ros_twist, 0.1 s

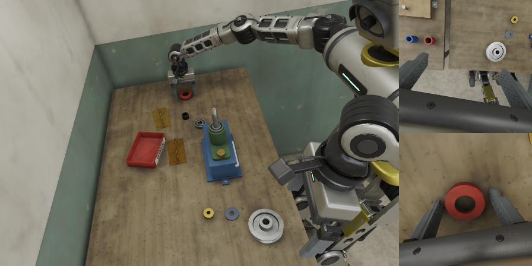R 488 -557 793, 0 0 -100, 98 -18 0, 73. L 387 310 1168, 27 -7 -96, -26 -97 0, 110. Base. Camera 543 540 1648, -5 -70 -71, -97 21 -14

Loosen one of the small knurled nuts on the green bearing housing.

right_twist: {linear: {x: -0.006, y: 0.040, z: 0.095}, angular: {x: 0.00, y: 0.00, z: -0.26}}
right_gripper: {position: 0.073}
left_twist: {linear: {x: 0.000, y: 0.000, z: 0.000}, angular: {x: 0.00, y: 0.00, z: 0.00}}
left_gripper: {position: 0.110}
cmd_vel: {linear: {x: 0.000, y: 0.000}, angular: {z: 0.00}}
